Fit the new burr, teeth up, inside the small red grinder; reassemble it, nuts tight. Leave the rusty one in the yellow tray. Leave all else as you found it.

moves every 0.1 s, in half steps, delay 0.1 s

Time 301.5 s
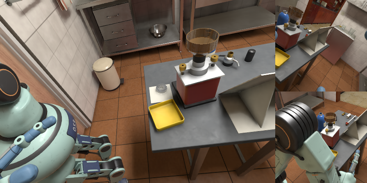C547 R455556268587508549549504413142t500418647i571541647m429541647e400475277

hold
B505499500
B516497500
B531495500
B545492500
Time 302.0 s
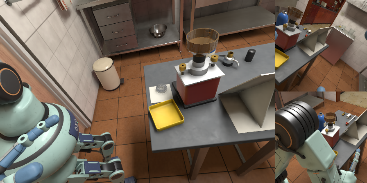C547 R458556269587507549549504413142t500418647i571541647m429541647e403475278

B553491500
B553491500
B549491500
B539493500
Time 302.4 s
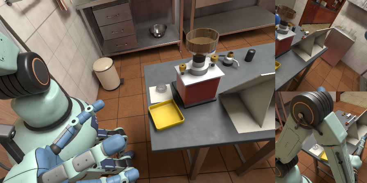C547 R481556275587508549549504413142t500418647i571541647m429541647e424475284

B525496500
hold
hold
hold
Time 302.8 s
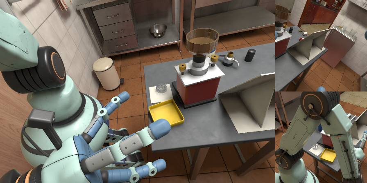C547 R490556277587508549549504413142t500418647i571541647m429541647e435475287

hold
hold
hold
hold
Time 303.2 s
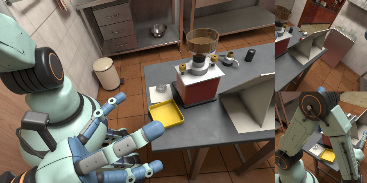C547 R490556277587508549549504413142t500418647i571541647m429541647e435475287

hold
hold
hold
R500504500
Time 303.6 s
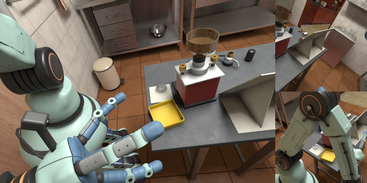C547 R490556277587508549549504413142t500418647i571541647m429541647e435475287

R498516500e502516500
R498530500e503530505
R496540497e505542507
R498544498500500500500e506546503
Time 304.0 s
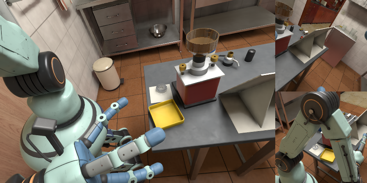C547 R489562277587508549549504413142t500418647i571541647m429541647e436481287

R502550500e507548497
R502544500e504544499
R500538500e504540503
R500538502e504540503
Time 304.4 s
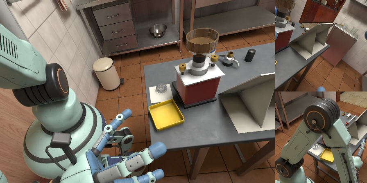C547 R489572277587508549549504413142t500418647i571541647m429541647e437491286

R502538502e504540501
R502538500e504538501
R500538500e504538501
R500540500e504540499
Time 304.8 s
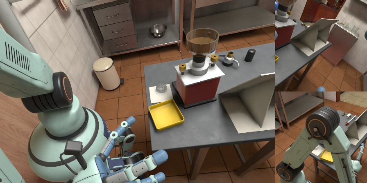C547 R489581277587508549549504413142t500418647i571541647m429541647e438499286

R502538500e504540501
R502540500e506540501
R500538500e504540503
R498526500e502534511
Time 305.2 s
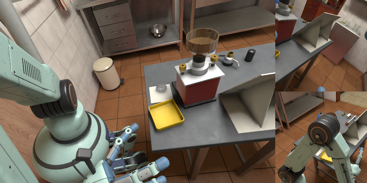C547 R490589277587508549549504413142t500418647i571541647m429541647e439508287

R500512500e500520510
hold
hold
hold
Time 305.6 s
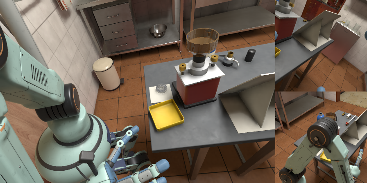C547 R490591277587508549549504413142t500418647i571541647m429541647e439510288

hold
R504498509503494507500t500502500i498499500m502499500
R513492521507488516500t500508501i494497501m506497501
R524484537513478531500t500511504i486492505m514492505
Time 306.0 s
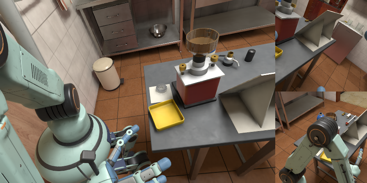C547 R491590279584512553552509415142t500421647i568540647m432539647e440509291

R533476555518468548500t500503500i497498500m503498500
R540468570517462564500t500500499i499499499m501499499
R544462581512460577500
R542460581501466584500t500501499i500500498m500500498
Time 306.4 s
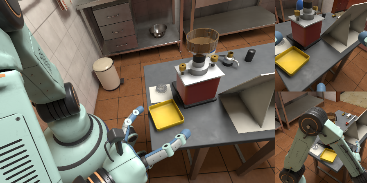C547 R498584295555538575560545433131t500425647i563536648m437536648e442504309

R543458579489474585500t500503500i499500500m501500500
R547454580475486583500t500517502i478488503m522488503
R551452578462496574500t500502500i499500500m501500500
R553452579452506560500t500510501i487492501m514492501
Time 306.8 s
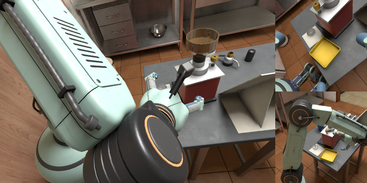C547 R507575312511573568533562429107t500436649i552531649m448530649e441501325

R557454577447514543500t500493498i510505497m490505497
R557458579449522523500
R556462581452528508500
R550466584461532493500
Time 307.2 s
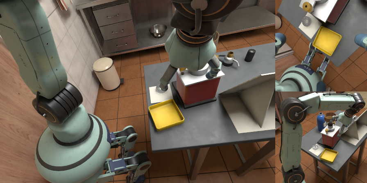C547 R519566329502594534510534406124t500429647i560535647m440535647e436500334

R545470587469534482500
R537474590479534472500
R528478592488534465500
R517482584496530465500
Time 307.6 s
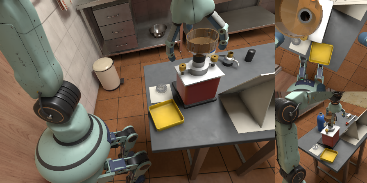C547 R527560345522596515492517402126t500429647i562535647m438535647e429498337

R513488575504526468500
R507494552506518477500
R501498531505510485500
R499500514
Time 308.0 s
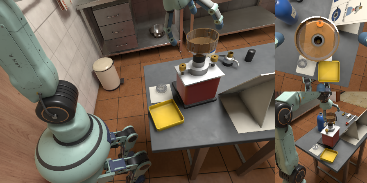C547 R530557359544589511480522404127t500429647i562535647m438535647e419497335

R499502504502502498500
R500502500
hold
hold
hold
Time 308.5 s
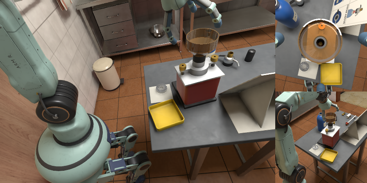C547 R530557361546588512479524405127t500429647i562535647m438535647e418496335

R504506501t500504501i496498501m504498501
R508514503t500514501i483491502m517491502
R511524504t500505500i494497501m506497501
R515532505t500514501i482490501m518490501
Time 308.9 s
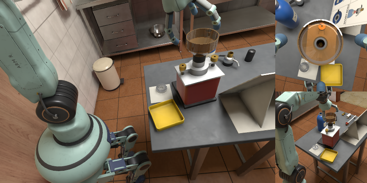C547 R531559361546588512479524405109t500437648i554531648m446531648e418497335

R517536507t500495499i507504498m494504498
R517536507
R517536505i511506498m489506498
R518534503
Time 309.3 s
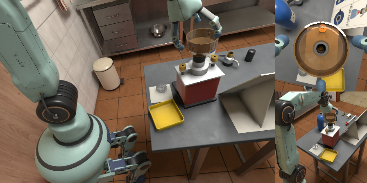C547 R535566362546588512479524405112t500435647i555532647m445532647e423497336

R518534503
R516530503
R511524504
R506514503
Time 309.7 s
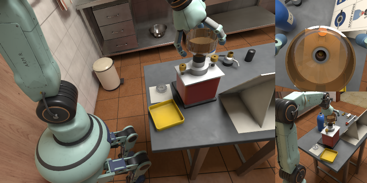C547 R539574363546588512479524405118t500433647i558533646m442533646e429498337

R502506500
hold
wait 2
Rt500509500i495497500m505497500
hold
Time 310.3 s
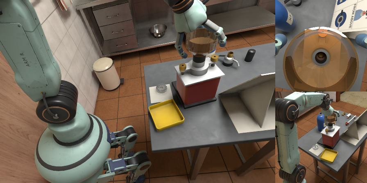C547 R539575363546588512479524405118t500433646i558533646m442533646e429498337

Rt500507500i495497500m505497500
Rt500501500i495497500m505497500
Rt500499500i495497500m505497500
Ri495497500m505497500
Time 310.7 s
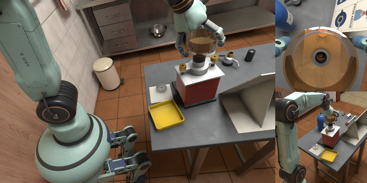C547 R539575363546588512479524405104t500441647i553530646m447530646e429498337

Rt500502500i495497500m505497500
Rt500503500i495497500m505497500
Rt500504500i499500500m505497500
Rt500499500m501500500
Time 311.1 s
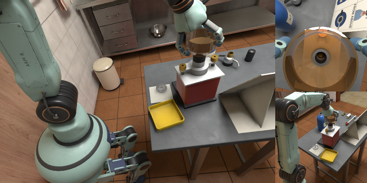C547 R539575363546588512479524405096t500442647i548528646m454527646e429498337

Rt500508500i489493500m511494500
Rt500517499i477487497m521488497
Rt500524498i469482494m529483494
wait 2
Ri471482493m528483493
hold
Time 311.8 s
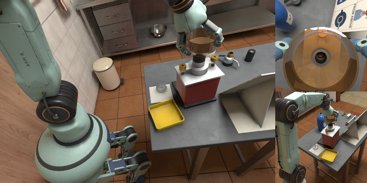C547 R539575363546588512479524405091t500445646i546527646m456526646e429498337

hold
R500496500
R500490500
R500478500
R500466500500500500500
R500456498
R501454494
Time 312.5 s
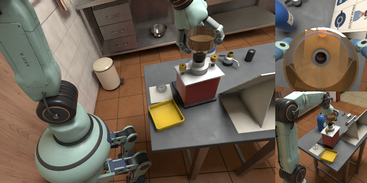C547 R540571363545588512479524405091t500445646i545528646m455526647e428498337

R501464482500504500500
R504476466500508502500i472480493m529484493
R506496446500512502500
R506516432500514500500
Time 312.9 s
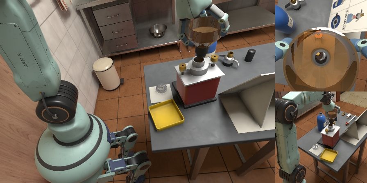C547 R540563358545589510475523406091t500445646i546528646m456526647e427498337

R507538426498516500500
R507558428498516500500
R507576436500514500500
R504588446500512500500
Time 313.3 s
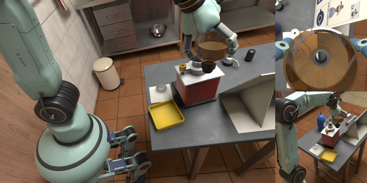C547 R542574342546589505465523409091t500445646i546527646m456526647e430498337

R502594454498510500500
R502598454498510500500
R504598458500510500500
R503598462500508500500
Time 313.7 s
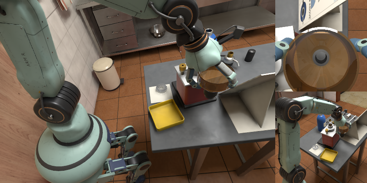C547 R543595331546589501458523412091t500445646i546527646m456526647e439501336

R501594470498506500500
R501590474498506500500
R499576484
R499562492500502500500
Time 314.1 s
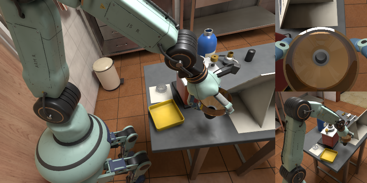C547 R544615325546589498453523415091t500445646i546527646m456526647e450505335

R499542496
R498526500
R500514500
R500506500
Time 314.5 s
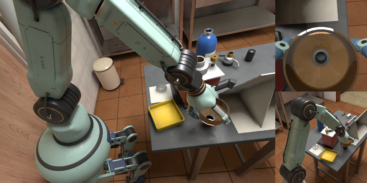C547 R544623324546589498453523415091t500445646i546527646m456526647e454507335

hold
hold
Rt500516499i478486496m521488496
R500500502502502500500t500505500i492495500m507496500
Rt500499500i501500500m499500500
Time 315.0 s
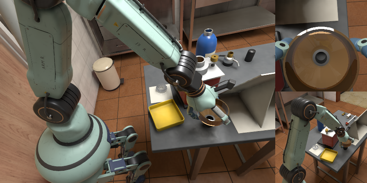C547 R544624324547588498453523415091t500445646i547527646m456527646e454507334

R500500500500500500500t500497500i502501500m497501500
R498496500t500495500i504502500m496502500
R494488501t500484500i514508500m483509500
R486474501t500484500i514508500
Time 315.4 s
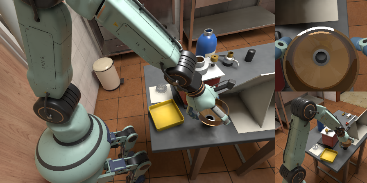C547 R543623324547588498453523415099t500440646i550529647m453529647e453506335

R480464500t500492500i509505500m489506500
R478462500i502501500m497501500
R480462500
R486472501m500499500
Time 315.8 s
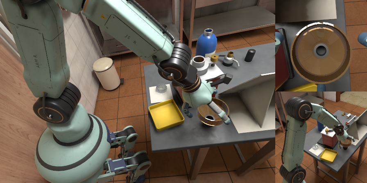C547 R539615324547588498453523415125t500429647i561535647m439536647e445503335

R492482501
hold
hold
hold
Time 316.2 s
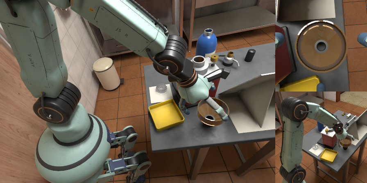C547 R537612324547588498453523415125t500429647i561535647m439535647e442502336

R498490500t500512500i490494500m509495500
R498474500m510495500
R500452502500498500500t500510500i490494500m510495500
R504432503498496502500t500505500i490495500m509495500
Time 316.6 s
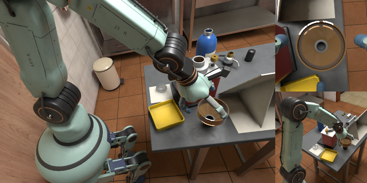C547 R537609324547588498453523415109t500438647i554531647m445531647e441501336

R508416510495490505500t500503500i490494500m509494500
R511408520490482510500t500504500i490494500m509494500
R516412535487472516500t500507500i490494500m510494500
R524420549486464524500t500508500i490494500m510494500
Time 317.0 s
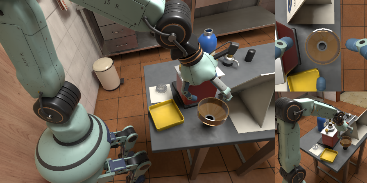C547 R539590328542591498461516409087t500444647i542524647m457525647e434499337

R531434563484458530500t500509500i490494500m510494500
R535452574488456534500t500511500i489494500m511494500
R538478582491454539500t500512500i489494500m511494500
R540502584493454539500t500512500i495497500m510494500
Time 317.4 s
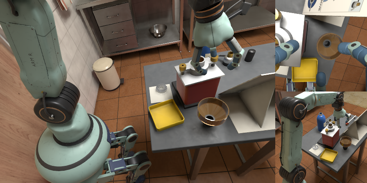C547 R544577340524597498485501401064t500454647i532518647m467519647e444502338

R540526584497456538500t500512500i495497500m505497500
R536542582499456538500t500509500i499499500
R530550569502462533500t500505498i490494497m508495497
R525548553504472525500t500504500i498499500m502499500
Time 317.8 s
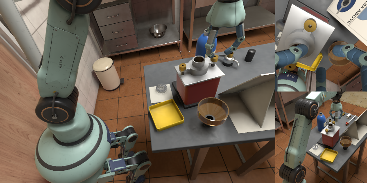C547 R552583360493600496523498403042t500470647i525514647m476514647e474522346

R514536533505482515500t500506498i492496497m508496497
R507524516503490509500t500513497i487493494m514492494
R501510504t500501501i502501501m498502501
Rt500497502
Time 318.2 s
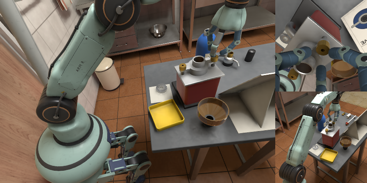C547 R554589366483598496535502406025t500476645i517510644m484509644e481531348

Rm490506504
hold
R502502500
R502506500m499500500
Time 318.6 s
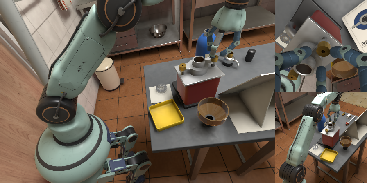C547 R554590366483598496535503406036t500474647i522513647m478513647e481531348

R502510500502500500500
R502518500
R502524498
R502520500500502498500
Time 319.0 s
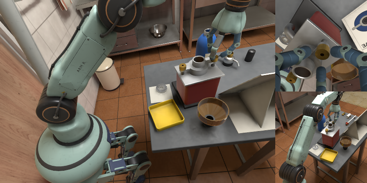C547 R555593366483598497535503406036t500473647i522513647m477513647e482531348

R502512500
R500506500500500500500
hold
R500500500
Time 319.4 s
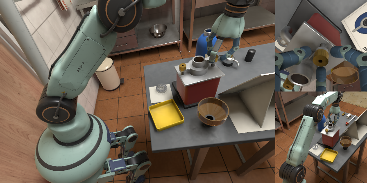C547 R555595366483599497535503406036t500473647i522513647m477513647e482531348

hold
Rt500506500i495497500m505497500
hold
Rt500506500
Rt500506500i495497500m505497500
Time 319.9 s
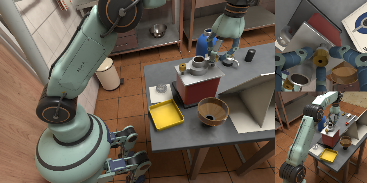C547 R555595366483599497535503406027t500478647i519511647m481511647e482531348

Rt500506500i495497500m505497500
Rt500501500i495497500m502499500
Rt500505498i495497497m506497497
Rt500511494i487492492m514492492
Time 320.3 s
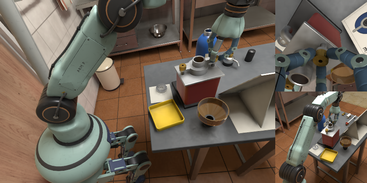C547 R555595366483599497535503406023t500481648i516509648m483510648e482531348

Rt500514493i484491490m517490490
Rm516490491
R500498500500498500500i486492492
R500498500502484500500
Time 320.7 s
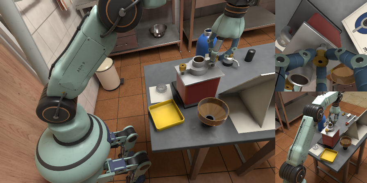C547 R555595366483599497535503406020t500482647i515509646m484510647e482531348

R500500500506466501500
R500498500512434502500
R500498500516414503500
R500498500512438502500t500514494i485491492m516490491
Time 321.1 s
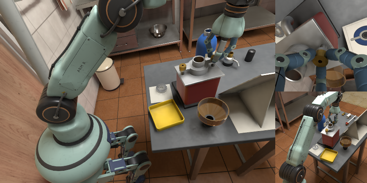C547 R555595366483599497566509425020t500482647i514509646m484509647e482531348

Rt500515492i484489490m518489489
hold
Rt500516492m519489489
Ri483489490
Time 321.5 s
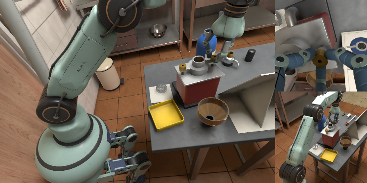C547 R555595366483599497578511438019t500482647i514508646m484509646e482531348

hold
Rt500517491i482489489
R498496500t500518491m520488488
Ri482488488
hold
Ri481488488
hold
R498496502506474501500
R498496502514430502500
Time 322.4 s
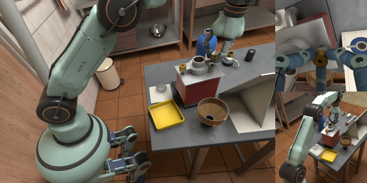C547 R555595366483599497579511440019t500482647i514508646m484509646e481531348

R498496502520400504500
R498496502520390504500
R498496500522390504500i483488489m519488489
R498496500521390506500
